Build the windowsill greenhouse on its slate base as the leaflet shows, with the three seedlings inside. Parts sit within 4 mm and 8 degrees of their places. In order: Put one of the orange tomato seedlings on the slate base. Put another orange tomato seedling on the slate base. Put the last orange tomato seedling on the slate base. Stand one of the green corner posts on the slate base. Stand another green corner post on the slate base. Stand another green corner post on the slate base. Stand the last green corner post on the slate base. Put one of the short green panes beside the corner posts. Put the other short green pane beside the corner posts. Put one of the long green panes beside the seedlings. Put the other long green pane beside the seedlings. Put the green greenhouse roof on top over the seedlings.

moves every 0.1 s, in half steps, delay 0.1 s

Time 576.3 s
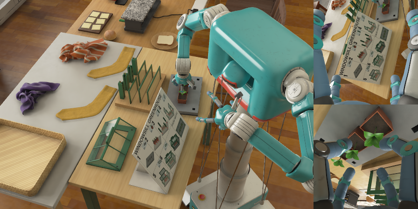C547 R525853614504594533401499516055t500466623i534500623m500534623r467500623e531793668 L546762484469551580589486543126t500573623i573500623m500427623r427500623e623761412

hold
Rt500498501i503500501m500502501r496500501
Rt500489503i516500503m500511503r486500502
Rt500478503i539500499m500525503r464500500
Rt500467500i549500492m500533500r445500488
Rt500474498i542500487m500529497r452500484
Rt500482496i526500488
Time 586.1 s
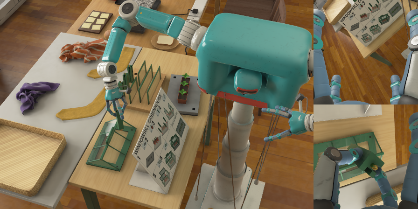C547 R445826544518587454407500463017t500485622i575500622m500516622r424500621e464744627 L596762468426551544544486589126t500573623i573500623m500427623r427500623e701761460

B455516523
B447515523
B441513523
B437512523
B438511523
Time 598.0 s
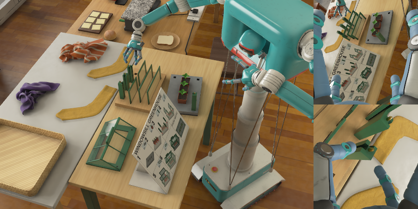C547 R452853662478570433405500531040t500474623i596500608m500527623r407500611e528783710 L576762534463551577585486550126t500573623i573500623m500427623r427500623e658761468

R494530480t500505500m500496500
R497520486t500505500m500496500
R499510495t500505500m500496500
Rt500505500m500496500
Rt500505500m500496500
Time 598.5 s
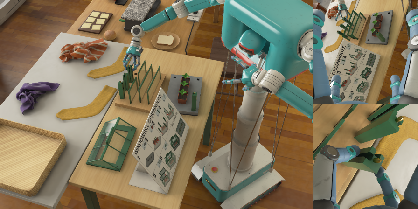C547 R451860657478570433405500531028t500481623i596500608m500522623r407500611e526788703 L576762534463551577585486550126t500573623i573500623m500427623r427500623e658761468

Rt500505500m500496500
Rt500505500m500495500
Rt500501500m500499500
Rt500509495i499500501m500487493r498500498
Rt500517489i497500502m500475484r501500500
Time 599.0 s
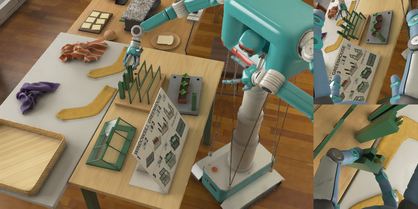C547 R451860658478571433405500531021t500485624i596500608m500520624r407500611e526788703 L576762534463551577585486550126t500573623i573500623m500427623r427500623e658761468

R500494500t500522485i495500504m500468478r503500503
R501478498i495500504m500470480r504500503
R503458499i495500504m500470480r504500503
R503442502500498500500i495500504
R505428503i494500504r504500503e503454542
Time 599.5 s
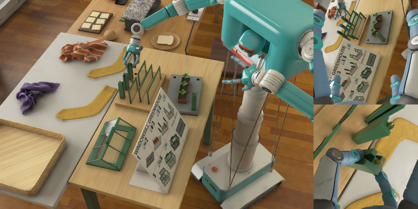C547 R451854657478571433405500531017t500487622i590500613m500518622r412500616e527786706 L576762534463551577585486550126t500573623i573500623m500427623r427500623e658761468

R513412501498498499500e507442551
R527404502498496499500i494500503r502500501e514434558
R544406505500494500500i495500503
R561416507
R577434507500496500500
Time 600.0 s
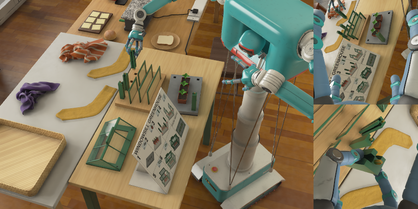C547 R458831658480571432404500528017t500487622i583500618m500518622r418500619e530770720 L576762534463551577585486550126t500573623i573500623m500427623r427500623e658761468

R592452507500494500500t500520487i497500502
R599470506498494499500i496500502
R603484509498494499500
R601498510500494500500i496500502e551456531
R601508510500494500500e552470527
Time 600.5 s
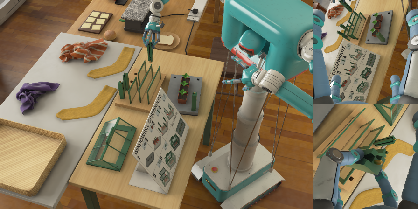C547 R484821661483571431403500524017t500487622i578500620m500518622r419500620e543751734 L576762534463551577585486550126t500573623i573500623m500427623r427500623e658761468

R599524511500494500500e553486525
R593538512500496500500e550508519
R581556509500496500500e543528514
R566572507500496500500e529546506
R545586506499496497500
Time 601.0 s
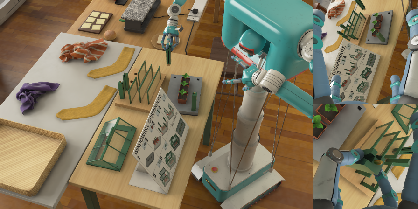C547 R509832663486571431402499519017t500487622i576500621m500518622r419500620e557749740 L576762534463551577585486550126t500573623i573500623m500427623r427500623e658760468

R527588505501496498500
R515574502
R508552502500498500500
R503526502
hold
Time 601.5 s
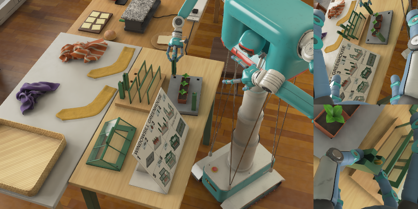C547 R515852663488570430401500517017t500487622i576500621m500518622r419500620e562766738 L576762534463551577585486550126t500573623i573500623m500427623r427500623e658761468

hold
hold
R505502503501500503500
R510508503501498503500
R508510502501498503500
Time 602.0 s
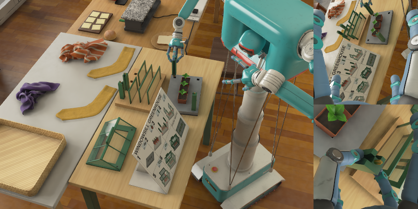C547 R515853664488571430401499516017t500487622i576500621m500518622r419500620e563768738 L576762534463551577585486550126t500573623i573500623m500427623r427500623e658761468

R502510501
R500516500
R500522500
R499522502
R502516501
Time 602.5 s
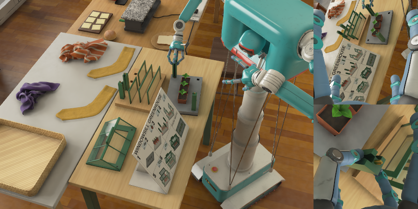C547 R516858664488571430401498515017t500487622i576500621m500518622r419500620e564772737 L576762534463551577585486550126t500573623i573500623m500427623r427500623e658761468

R502508501
hold
hold
hold
Rt500511494m500483491r498500499
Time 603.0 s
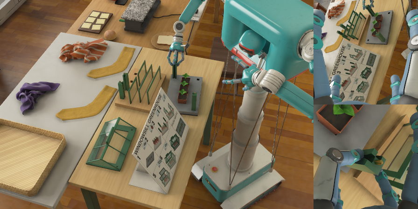C547 R516859664488571430401498515017t500487622i576500621m500518622r419500620e565774736 L576762534463551577585486550126t500573623i573500623m500427623r427500623e658761468

Rt500501500m500499500r499500500
R500498500t500498500m500501500
R500494500t500497500m500502500
R502474501t500497499m500503499
R500448500t500490500i506500497m500508500r496500497e487454513
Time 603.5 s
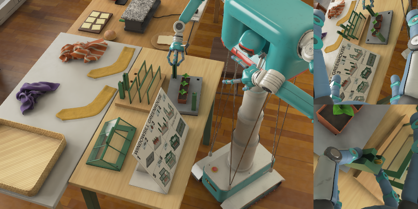C547 R516858664488571430401498515023t500484623i576500621m500520623r419500620e564774736 L576762534463551577585486550126t500573623i573500623m500427623r427500623e658761468

R488424497500502500500t500487500i511500494m500511500r491500494e475432515
R472412492t500488501i515500491m500508501r489500492e466428510
R442430483498504499500i513500492r489500492e457456497
R416458477498506499500i510500493r493500494e445490483
R401474475i506500495r494500495e437510473
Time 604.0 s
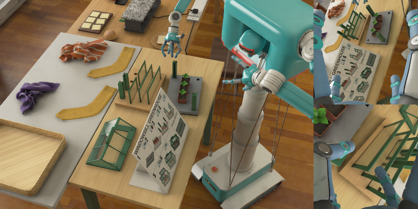C547 R506840661486571431402499518046t500470623i591500613m500529623r409500613e557758739 L576762534463551577585487550126t500573623i573500623m500427623r427500623e658761468

R398480475500504500500i503500497r497500497e437518469
R396482474500506500500i503500497r497500497
R401484475500506500500i502500498r498500498
R401484475498506499500i502500498
R398484475500506500500
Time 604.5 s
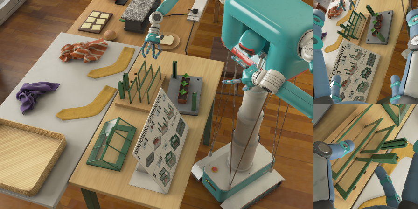C547 R478836654483571431403499523046t500470623i593500612m500530623r405500609e540764730 L576762534463551577585486550126t500573623i573500623m500427623r427500623e658761468

R399490474500506500500i502500498
R401502475500506500500i504500496
R416534480500506500500
R437560485500506500500
R465564493
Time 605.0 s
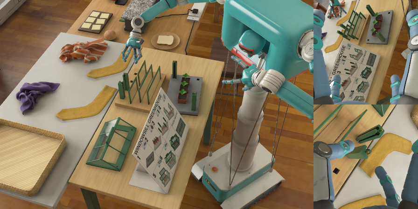C547 R452840648481571432404500528046t500470623i592500612m500530623r404500609e526776713 L576762534463551577585486550126t500573623i573500623m500427623r427500623e658761468

R487552499502504501500
R499528502
hold
R501498503500500500500
hold
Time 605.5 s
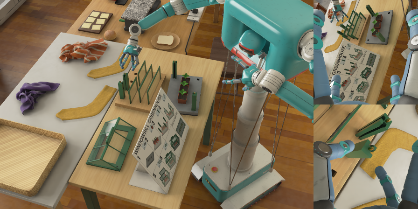C547 R449850647479571433404500529046t500470623i592500612m500530623r404500609e523783704 L576762534463551577585486550126t500573623i573500623m500427623r427500623e658761468

hold
R497508493t500504500m500496500
R491522488500502500500t500505500
R489532479t500505500m500495500
R488536477t500505500m500495500
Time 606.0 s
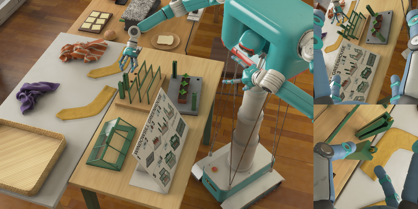C547 R447853645479571433405500530040t500474623i592500612m500527623r404500609e522785701 L576762534463551577585486550126t500573623i573500623m500427623r427500623e658761468

R492530479t500505500m500495500
R495522485t500505500m500495500
R500512493t500505500m500495500
Rt500505500m500495500
Rt500505500m500495500
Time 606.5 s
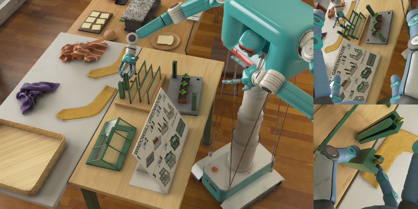C547 R445860641479571432405500530026t500481623i592500612m500520623r404500609e520789691 L576762534463551577585486550126t500573623i573500623m500427623r427500623e658761468

Rt500505500m500495500
Rt500501500m500497500
Rt500508496i503500497m500487494r502500501
Rt500516490i501500499m500475485r505500504
Rt500523485i498500502m500468477r505500504
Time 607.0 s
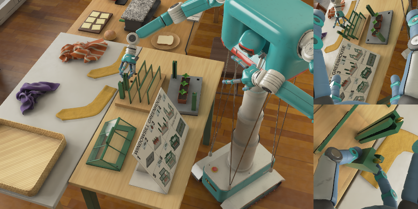C547 R445860641479571433405500530019t500484623i592500612m500517623r405500609e520789691 L576762534463551577585486550126t500573623i573500623m500427623r427500623e658761468

Ri496500503r505500504
Ri496500503r505500504
R502496501i496500503r505500504
Ri496500503m500469478r506500504
hold
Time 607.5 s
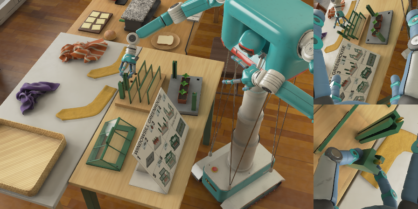C547 R445860641479571433405500530017t500486622i587500616m500516623r412500615e520789691 L576762534463551577585486550126t500573623i573500623m500427623r427500623e658761468

R502498501i498500501r506500503
R502488501r506500503
R502468501t500521487r506500503
R502448501e500472538
R504434500r504500502e500462547
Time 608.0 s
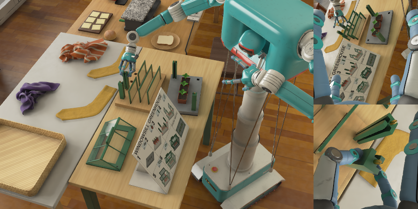C547 R445856641479571433405500530017t500486622i581500620m500516623r420500619e520788694 L576762534463551577585486550126t500573623i573500623m500427623r427500623e658761468

R511420502499498502500e503454553
R521408504r503500502
R537404508500496500500
R557414511
R574432512498496499500
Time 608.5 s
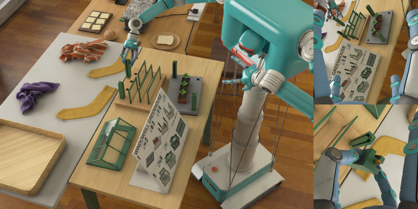C547 R451833642479571433404499529017t500486622i580500620m500516623r424500622e522774709 L576762534463551577585486550126t500573623i573500623m500427623r427500623e658761468

R590454513498496499500
R597474514500496500500
R601490515500494500500
R603502516e540450538
R603508516498496499500e535450531
